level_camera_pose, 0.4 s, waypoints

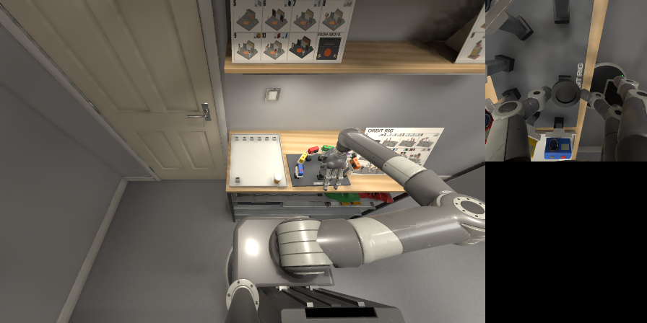R 472 811 461, 0 100 -5, 2 -5 -100, 50, tips 0 -38 176, 30 94 176, 0 35 178, -30 103 173. Base. Camera 901, 0 84 55, 100 0 0
R618703365500600495502495400050t500500500i500500500m500500500r500500500 B500500500

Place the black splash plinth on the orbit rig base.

R618703365501600495502495400035t500511498m500484496r500504497
